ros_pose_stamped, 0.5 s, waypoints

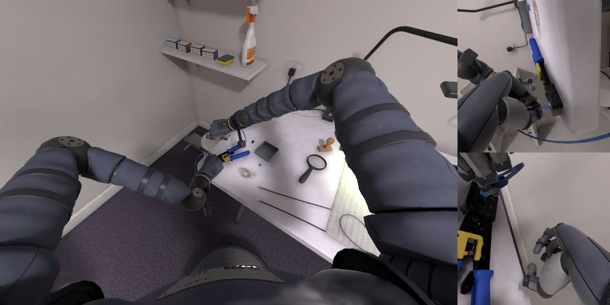R 640 -5 777, 37 6 -93, 6 99 9, 9, tips 18 30 106, 18 64 108, 6 43 74, -10 40 66, -22 39 60. L 509 41 787, 84 30 -44, -38 92 -9, 0, tips 15 -39 124, 17 -52 126, 6 -45 63, -10 -43 56, -22 -42 51. Base. Head -6 52. Camera 125 -7 1319, 62 -6 -78, -10 -100 0
right_pose: {position: {x: 0.6403, y: -0.0047, z: 0.7769}, orientation: {x: 0.040, y: 0.981, z: 0.039, w: 0.186}}
right_gripper: {position: 0.0087}
right_thumb: {thumb_x: 0.0178, thumb_y: 0.0298, thumb_z: 0.1061}
right_index: {index_x: 0.0182, index_y: 0.0638, index_z: 0.1077}
right_middle: {middle_x: 0.0064, middle_y: 0.0433, middle_z: 0.0741}
right_ring: {ring_x: -0.0102, ring_y: 0.0405, ring_z: 0.0656}
right_little: {little_x: -0.0217, little_y: 0.0391, little_z: 0.0596}
left_pose: {position: {x: 0.5093, y: 0.0406, z: 0.7869}, orientation: {x: -0.190, y: 0.827, z: 0.063, w: 0.525}}
left_gripper: {position: 0.0000}
left_thumb: {thumb_x: 0.0152, thumb_y: -0.0391, thumb_z: 0.1240}
left_index: {index_x: 0.0168, index_y: -0.0517, index_z: 0.1256}
left_middle: {middle_x: 0.0064, middle_y: -0.0452, middle_z: 0.0631}
left_ring: {ring_x: -0.0105, ring_y: -0.0428, ring_z: 0.0560}
left_little: {little_x: -0.0221, little_y: -0.0423, little_z: 0.0507}
base: {forward: 0.0000, left: 0.0000, turn_left: 0.000}
head: {pan: -0.099, tilt: 0.901}

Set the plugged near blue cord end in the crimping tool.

right_gripper: {position: 0.0089}
right_thumb: {thumb_x: 0.0178, thumb_y: 0.0297, thumb_z: 0.1066}
right_index: {index_x: 0.0182, index_y: 0.0635, index_z: 0.1076}
right_middle: {middle_x: 0.0064, middle_y: 0.0433, middle_z: 0.0737}
right_ring: {ring_x: -0.0102, ring_y: 0.0407, ring_z: 0.0651}
right_little: {little_x: -0.0212, little_y: 0.0392, little_z: 0.0591}
left_pose: {position: {x: 0.5099, y: 0.0381, z: 0.7866}, orientation: {x: -0.171, y: 0.833, z: 0.094, w: 0.518}}
left_thumb: {thumb_x: 0.0165, thumb_y: -0.0479, thumb_z: 0.1210}
left_index: {index_x: 0.0177, index_y: -0.0423, index_z: 0.1219}
left_middle: {middle_x: 0.0063, middle_y: -0.0452, middle_z: 0.0630}
left_ring: {ring_x: -0.0102, ring_y: -0.0430, ring_z: 0.0563}
left_little: {little_x: -0.0217, little_y: -0.0423, little_z: 0.0506}
base: {forward: 0.0001, left: 0.0000, turn_left: 0.000}
